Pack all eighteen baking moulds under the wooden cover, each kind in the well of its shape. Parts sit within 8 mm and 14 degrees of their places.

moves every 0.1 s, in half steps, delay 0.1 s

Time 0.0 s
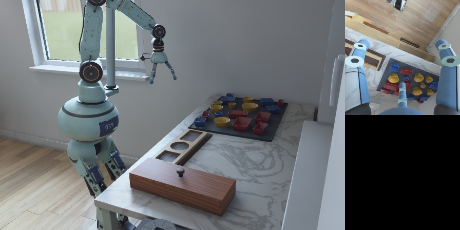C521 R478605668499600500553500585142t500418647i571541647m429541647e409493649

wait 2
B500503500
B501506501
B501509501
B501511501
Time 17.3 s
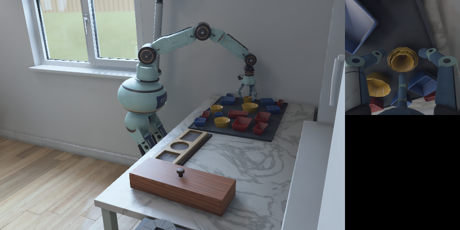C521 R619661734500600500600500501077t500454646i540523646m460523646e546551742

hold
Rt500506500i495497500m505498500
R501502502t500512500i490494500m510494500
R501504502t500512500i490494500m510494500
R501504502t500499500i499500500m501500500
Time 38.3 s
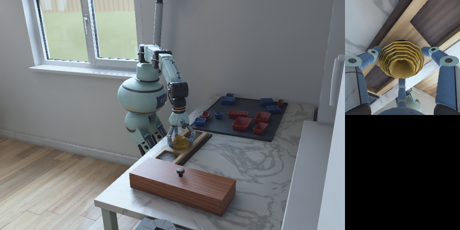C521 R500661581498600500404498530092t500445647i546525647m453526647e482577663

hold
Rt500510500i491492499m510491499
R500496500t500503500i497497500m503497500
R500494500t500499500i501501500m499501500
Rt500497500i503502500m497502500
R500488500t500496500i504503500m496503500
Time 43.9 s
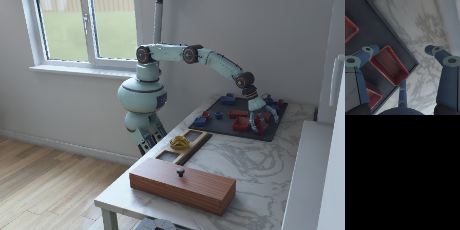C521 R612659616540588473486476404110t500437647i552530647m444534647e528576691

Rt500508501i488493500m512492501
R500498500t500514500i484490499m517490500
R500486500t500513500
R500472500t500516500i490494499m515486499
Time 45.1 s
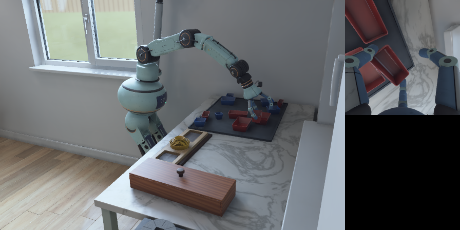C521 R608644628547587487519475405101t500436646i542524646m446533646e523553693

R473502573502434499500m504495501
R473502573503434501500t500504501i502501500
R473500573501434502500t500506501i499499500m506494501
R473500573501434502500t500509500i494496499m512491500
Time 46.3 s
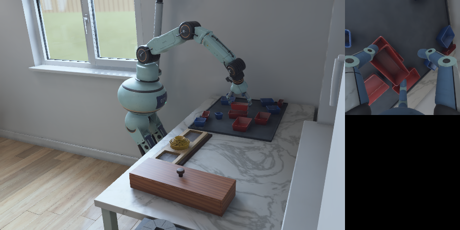C521 R593645676521588544597476502099t500436646i540523646m446533646e524545699

R497508510502490499500i503502501
Ri502501500m505495501
Rt500504500
Rt500507500i497498499m509492500
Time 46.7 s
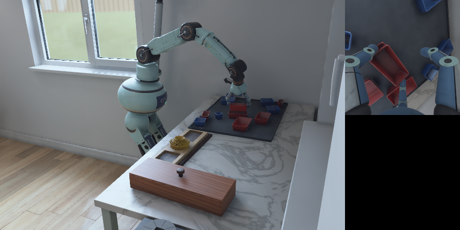C521 R592647679517587546596475512103t500436647i544526647m445533646e525546700

R499504498t500511500i492495499m514489500
R498516494504500501500t500514501i488493499m518487500
R496528489508502499500t500512501i494496500m513488501
R497536491508502499500t500509500i501500500m508488500
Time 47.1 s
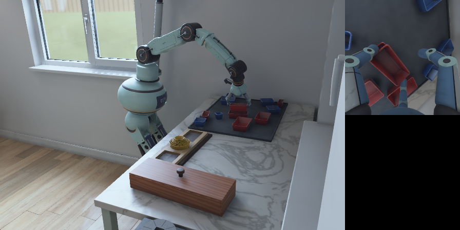C521 R591648679517587547596475511096t500437646i537522646m449534646e525548699

R499534496504500499500t500507500i506503500m504488500
R500522500t500505500i507504500m503490500
Rt500505501i506504501m503492501
Rt500504501m504493501
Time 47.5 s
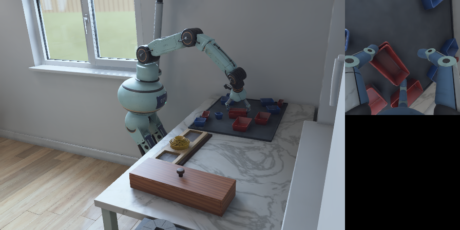C521 R591655677517585550596474510099t500436646i540523646m447533646e526554696

Ri503502500m504494501
R500498500t500503500m503496500
R500494500t500501500i499500500m501499500
R500490500t500499500i499500500m499501500
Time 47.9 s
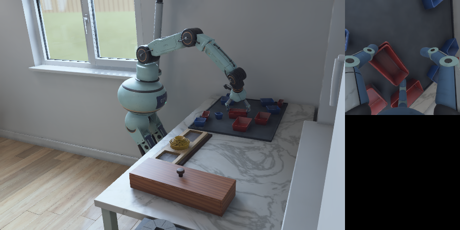C521 R591655677518585550596474510103t500436646i544525647m446533646e526554696

R500492500t500497500i502501500m497502500
R501496502496500501500t500495500i504502500m496502500
R503502509481500505500t500487499i520511500m486507500
R506504517467500510500t500488500i522513500
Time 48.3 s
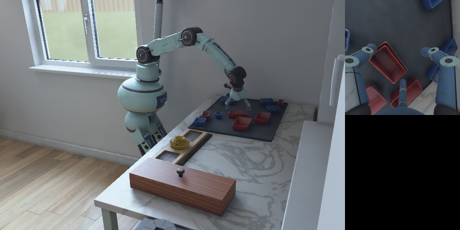C521 R591654678517585549596475510108t500432646i545526647m443535646e526552697

R505510515475500507500m494503500
R504518505m501499500
R501520497t500501500
R499518498t500502500
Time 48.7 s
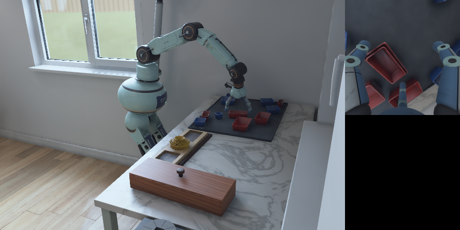C521 R592656680513593535597481514141t500420646i566539647m432540646e528547702

R501510502
hold
hold
hold
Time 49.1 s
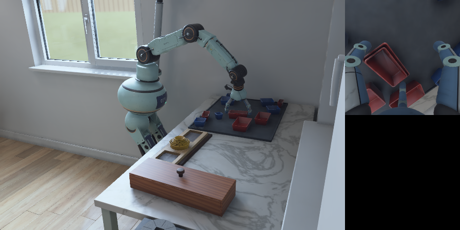C521 R592659680513593535597481514139t500422646i567539647m433539646e528549702

R499502498499498503500t500512500i490494499m510493500
R499504498
R500504500499498503500t500510500i491494500m509494500
Rt500498501i500500501m502498501
Rt500502503i496497503m508494503
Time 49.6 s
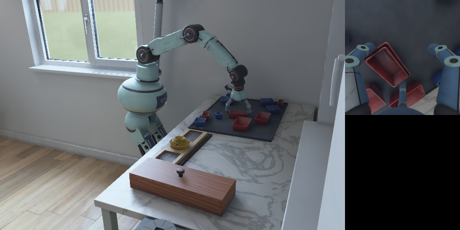C521 R592659679511593535597483515121t500430646i557533646m440536646e529550702

Rt500508503i489494502m514490503
Rt500510502i488493502
Rt500514501i489494500m514488501
Rt500515500i492496499m513486500
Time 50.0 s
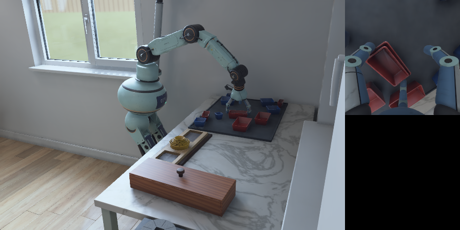C521 R592659679511593534597483515113t500429648i549528649m443536647e529550702

R500498500m513484501
R500488500t500513501m512483501
R500474500t500509501i504502500m508485501
R500456500t500507501i508504500m505487501
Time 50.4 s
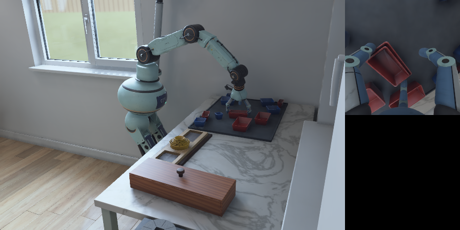C521 R592658679511593535597483515107t500431647i541524648m444537647e529549702

R501442497500504500500t501505501i509505500m503490501
R509446490500516500500t501505501i508505500m503493501
R520456484500528500500t501504501i506503499m503494501
R530472477500542500500t501509501i499499500m508491501
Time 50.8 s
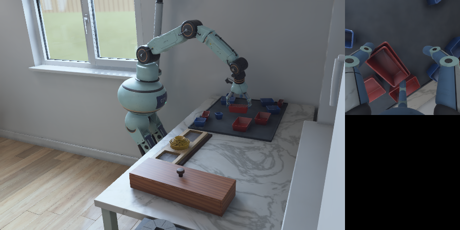C521 R593648679513593534598483510116t500429647i550529648m441535647e526543704

R539484471499554498500t501513502i492495500m514488501
R542494468499558498500t501515502i489494500m516486501
R542496468499560498500
R544498467497562499500t501513501m513484501
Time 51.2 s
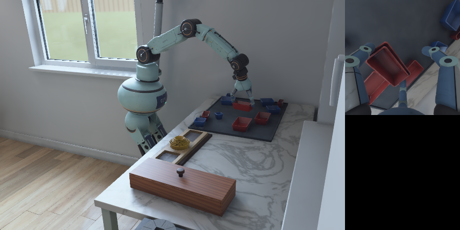C521 R601644672525593527595483474110t500430647i545526648m443536647e526542703

R544498469497562499500t501510501i502501500m509485501
R544498469499560498500t501507501i507504500m505488501
R544498469499560498500t501506501i509505500m504491501
R544500467498562501500t501505501i508505500m503493501
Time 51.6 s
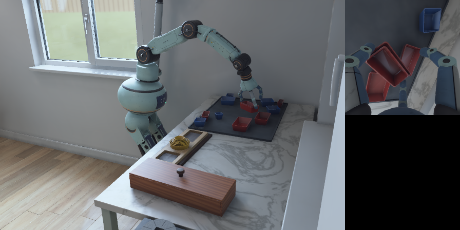C521 R610644665534593513573482435110t500429647i544526648m442535647e527544704

R544500467498562501500t501504501i507504500m504495501
R544500469497560499500t501508501i501500500m508492501
R544500469497560499500t501512502i493496500m513489502
R539502473499554498500t501515502i489494500m516487502
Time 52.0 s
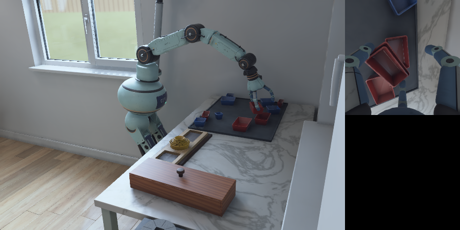C521 R620644657536593496537482409118t500429647i553530648m441535646e532550706

R534506477499548498500i491495500
R524512483497534499500t501513501m514485501
R512514491498518501500t501512501i499499500m512484501
R505508496500508500500t501508501i504502500m507486501
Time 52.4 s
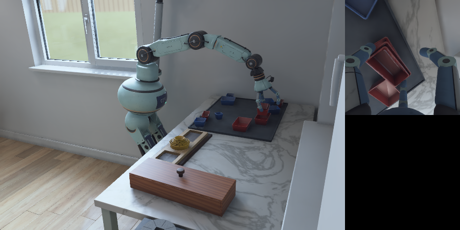C521 R627646652532593483504481402108t500431647i542524648m443536647e536560706

Rt501506501i508504500m504489501
Rt501505501i509505500m503492501
Rt501504501i508505499m503494501
R500500500497500499500t501506501i503502499m506493501
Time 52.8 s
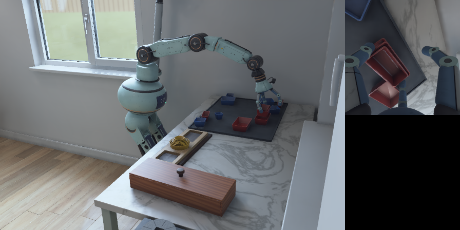C521 R627647651532593482501481402114t500429647i549528648m441535647e537562706

R498504501499498496500t501511501i495498500m511490501
R497510503498496494500t501515501i490494500m516487501
R497524503497496492500i491494500
R497534503497496492500m514485501
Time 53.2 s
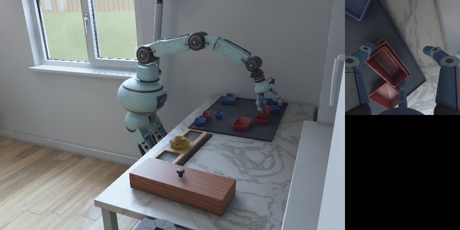C521 R627648651534592481501480402112t500430647i547527648m442536646e536560707

R498530501t501510501i500500501m511485501
R500520500t501507501i505503500m507487501
R500510500t501506501i508505500m504490501
Rt501505501i508505499m503492501
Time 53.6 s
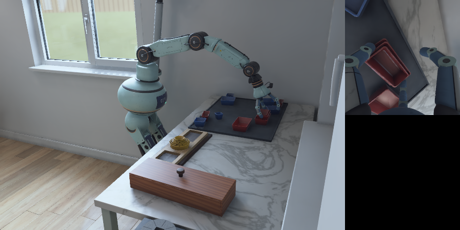C521 R627655651538591481502478402110t500430646i544525648m442535646e536561706

R498500501t501504501i507504499m503494501
Rt501505501i503502500m505494501
Ri499500500m506495501
R500496500t500502500m502498500
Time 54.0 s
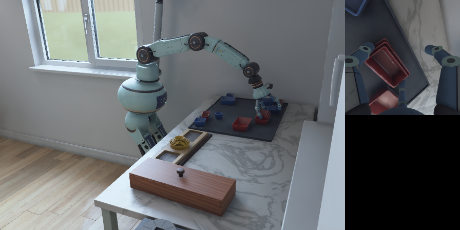C521 R627655651538591481502478402118t500428646i552530647m440534646e536561706

R500492500t500499500i499500500m499501500
Rt500497500i502501500m497501500
R501498502t500495499i505502500m496502500
R504502501504502505500t500488499i518510500m490506500
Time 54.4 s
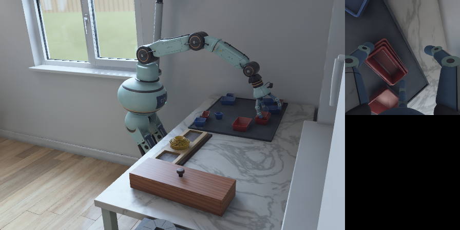C521 R627654651538591481502478402119t500427646i551530647m439536646e536561706

R506504500506504511500t500493501i517510500
R504512499t500496501i512507499
R500518500501502504500
R500518500i501501499
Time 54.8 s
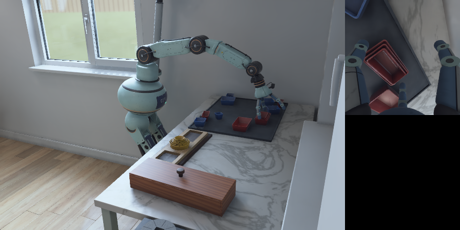C521 R628656652533593483502481402142t500417646i570540647m429541646e537566706

R500518500
Rt500501500
hold
hold
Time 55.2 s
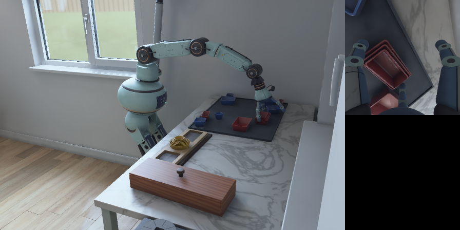C521 R628659652532593483501481402142t500418646i570541647m429541646e538569706

R499502498t500512500i490494500m511493500
R501504497500498500500
Rt500507500i498498500m503498500
Rt500502502i499499502m504496503
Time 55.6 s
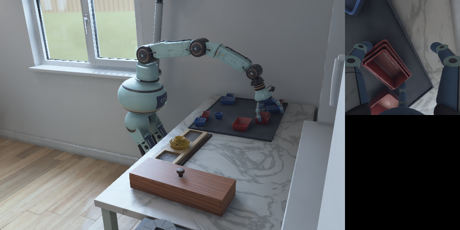C521 R628659651533593483502481402132t500425646i561536647m435539645e538570706

R500500500t500506504i493496504m511491506
Rt500509504i487493504m516489506
Rt500510503
R502502499t500513501i491495500m515488502
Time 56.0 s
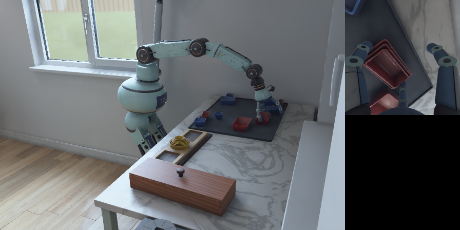C521 R627659651533593483502481402126t500424648i555531651m437539648e538570705

R502494499m512487502
R500480500t500513502m511486502
R498458501
R495442498
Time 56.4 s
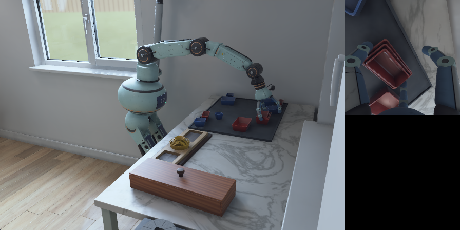C521 R628657651533593483502481402120t500425647i548528650m438540648e538569706

R477442489m510484502
R456452478500502500500
R434468464
R420482454
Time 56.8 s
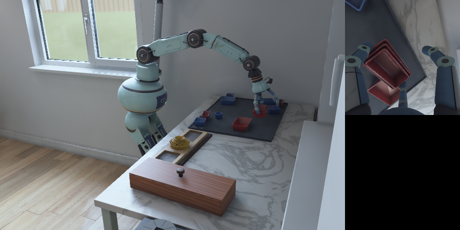C521 R621646648533593482501481402121t500425647i548528650m437539647e534557705

R415492452
R415498454501502502500
R426504459
R437508465
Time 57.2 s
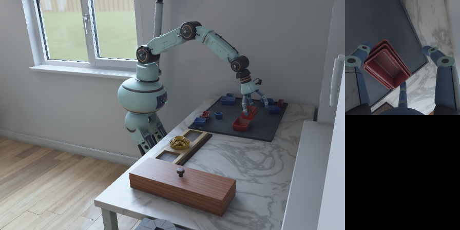C521 R603645638533593482500481402121t500425647i548528650m436539647e525545701

R458510477
R479510488t501512502m511484503
R490506497
hold
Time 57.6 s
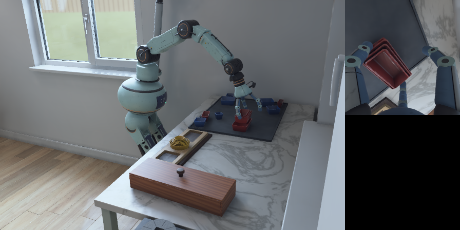C521 R595647634533593482500481402121t500425647i548528650m436539647e521543698

hold
R500498500
R500500500500502500500
R496512501497504497500
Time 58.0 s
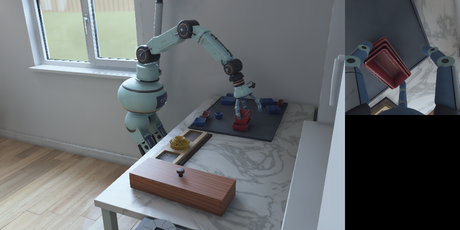C521 R595647634533593482500481402121t500424647i548528650m436538647e521543698

R494522502494504494500
R497530503494502496500
R499532503
R500522500
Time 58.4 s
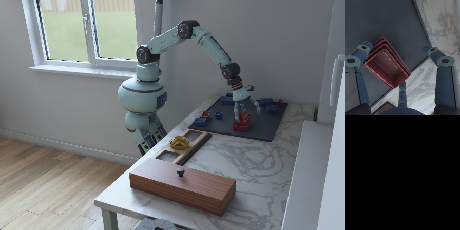C521 R594653634535591478497478403121t500424647i548528650m436538647e522543698

hold
hold
hold
R500496500t501510502m510490503
